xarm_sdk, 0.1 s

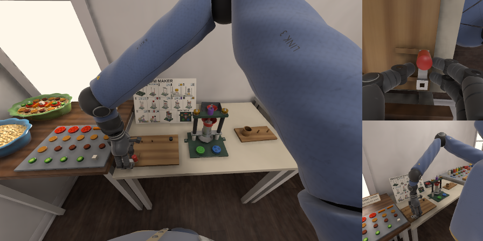R 417 308 42, 0 1 -100, -98 -20 0, 27, tips 0 -25 176, 15 25 178, -15 24 178. Head 8 42. Camera 138 12 589, 74 10 -67, 14 -99 0
arm.set_servo_cartesian([417.3, 308.0, 42.3, 179.9, 0.4, -78.6])
arm.set_gripper_position(152)
arm.move_thumb(0.0, -25.4, 176.1)
arm.move_index(15.2, 24.6, 177.7)
arm.move_middle(-15.2, 24.3, 177.6)
head.move(7.9, 41.8)

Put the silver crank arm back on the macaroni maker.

arm.set_servo_cartesian([417.1, 307.9, 36.4, 180.0, 0.4, -78.6])
arm.set_gripper_position(137)
arm.move_thumb(0.0, -24.4, 176.1)
arm.move_index(15.2, 23.6, 177.7)
arm.move_middle(-15.2, 23.3, 177.7)
